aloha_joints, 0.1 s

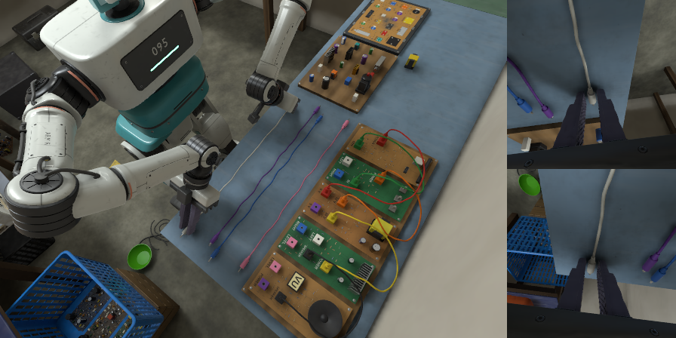R joints 108 29 -129 120 -92 91 -2, 354 -278 17, -1 -57 -82, 100 -3 0, 18. L joints 109 22 -129 116 -89 89 -3, 367 244 17, 1 57 -82, -100 2 0, 18. Torso joints 295. Base. Camera 681 -287 745, -34 32 -89, 81 58 -10
[1.898, 0.375, -2.247, 2.025, -1.549, 1.558, -0.055, 0.14, 1.889, 0.505, -2.253, 2.093, -1.605, 1.594, -0.043, 0.14, 0.295, 0.000, 0.000, 0.000]

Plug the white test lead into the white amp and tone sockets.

[1.898, 0.374, -2.246, 2.023, -1.548, 1.559, -0.055, 0.00, 1.890, 0.505, -2.254, 2.093, -1.605, 1.594, -0.043, 0.00, 0.295, 0.000, 0.000, 0.000]
